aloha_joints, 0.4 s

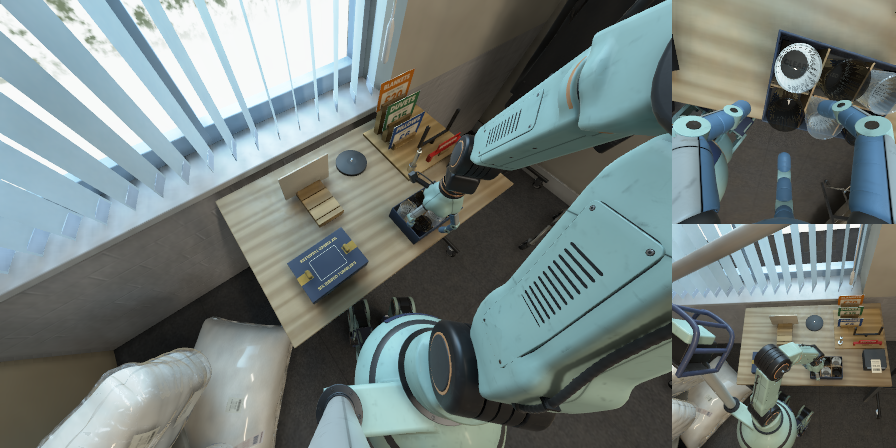R joints 13 9 134 5 28 58, 300 -76 112, -1 1 -100, 25 -97 -1, 85, tips 0 -50 147, 44 25 146, -43 25 147. Torso joints 226. Base. Camera 35 206 691, 42 -3 -91, -7 -100 0
[0.235, 0.152, 2.345, 0.093, 0.488, 1.006, 0.60, 0.000, -0.050, 0.147, 0.044, 0.025, 0.146, -0.043, 0.025, 0.147, 0.226, 0.000, 0.000, 0.000]

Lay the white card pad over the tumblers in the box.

[0.236, 0.138, 2.338, 0.089, 0.510, 1.010, 0.60, 0.000, -0.051, 0.147, 0.044, 0.025, 0.146, -0.044, 0.025, 0.147, 0.226, 0.000, 0.000, 0.000]
